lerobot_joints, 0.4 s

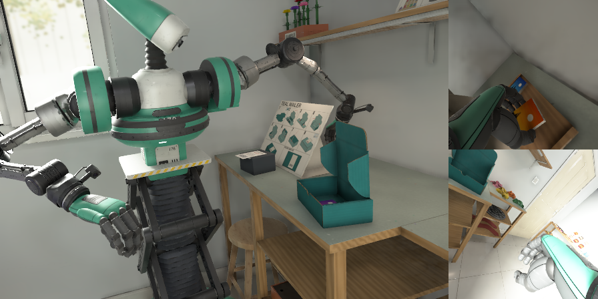R joints -6 69 -4 127 78 -35 -20, 432 -199 94, 22 22 -95, 65 69 31, 20, tips 15 29 124, 21 64 125, 4 64 125, -13 65 122, -27 67 110. L joints 18 114 -87 72 113 -54 118, -12 785 62, -1 -2 -100, 95 -32 0, 51, tips 16 -14 124, 21 -80 126, 4 -80 125, -13 -79 121, -28 -76 109. Torso joints 242. Base. Camera 1078 -242 422, -90 38 -23, 41 91 -9
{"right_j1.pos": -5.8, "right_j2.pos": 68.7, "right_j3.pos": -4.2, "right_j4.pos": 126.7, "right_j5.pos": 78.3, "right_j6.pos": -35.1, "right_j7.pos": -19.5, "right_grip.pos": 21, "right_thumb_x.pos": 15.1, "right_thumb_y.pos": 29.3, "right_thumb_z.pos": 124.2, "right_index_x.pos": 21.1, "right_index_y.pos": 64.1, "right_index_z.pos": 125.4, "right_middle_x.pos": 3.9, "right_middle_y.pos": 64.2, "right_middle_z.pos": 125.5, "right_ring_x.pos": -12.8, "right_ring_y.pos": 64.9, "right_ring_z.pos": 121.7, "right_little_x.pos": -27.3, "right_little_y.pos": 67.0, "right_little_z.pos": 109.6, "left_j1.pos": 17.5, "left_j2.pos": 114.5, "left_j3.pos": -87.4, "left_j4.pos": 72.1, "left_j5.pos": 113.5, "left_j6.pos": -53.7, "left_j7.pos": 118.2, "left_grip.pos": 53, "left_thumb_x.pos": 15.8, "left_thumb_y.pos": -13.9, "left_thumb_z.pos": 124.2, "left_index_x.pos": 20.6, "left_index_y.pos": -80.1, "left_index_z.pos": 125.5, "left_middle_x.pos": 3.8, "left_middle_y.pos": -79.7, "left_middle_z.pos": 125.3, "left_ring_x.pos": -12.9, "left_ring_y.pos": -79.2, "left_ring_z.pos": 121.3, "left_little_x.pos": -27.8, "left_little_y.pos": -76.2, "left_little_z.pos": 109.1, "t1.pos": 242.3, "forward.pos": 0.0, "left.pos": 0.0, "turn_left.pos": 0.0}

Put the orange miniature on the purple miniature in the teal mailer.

{"right_j1.pos": -5.6, "right_j2.pos": 68.6, "right_j3.pos": -4.4, "right_j4.pos": 126.5, "right_j5.pos": 78.5, "right_j6.pos": -35.2, "right_j7.pos": -19.7, "right_grip.pos": 21, "right_thumb_x.pos": 14.9, "right_thumb_y.pos": 29.0, "right_thumb_z.pos": 124.3, "right_index_x.pos": 21.1, "right_index_y.pos": 63.5, "right_index_z.pos": 125.6, "right_middle_x.pos": 3.9, "right_middle_y.pos": 64.3, "right_middle_z.pos": 125.4, "right_ring_x.pos": -12.8, "right_ring_y.pos": 64.6, "right_ring_z.pos": 121.8, "right_little_x.pos": -27.4, "right_little_y.pos": 67.1, "right_little_z.pos": 109.6, "left_j1.pos": 16.1, "left_j2.pos": 115.9, "left_j3.pos": -81.0, "left_j4.pos": 74.0, "left_j5.pos": 112.0, "left_j6.pos": -59.4, "left_j7.pos": 123.3, "left_grip.pos": 38, "left_thumb_x.pos": 15.7, "left_thumb_y.pos": -30.9, "left_thumb_z.pos": 122.1, "left_index_x.pos": 20.3, "left_index_y.pos": -69.7, "left_index_z.pos": 124.5, "left_middle_x.pos": 4.0, "left_middle_y.pos": -73.8, "left_middle_z.pos": 124.3, "left_ring_x.pos": -12.7, "left_ring_y.pos": -76.7, "left_ring_z.pos": 121.0, "left_little_x.pos": -27.8, "left_little_y.pos": -76.0, "left_little_z.pos": 109.1, "t1.pos": 242.3, "forward.pos": 0.0, "left.pos": 0.1, "turn_left.pos": 0.0}
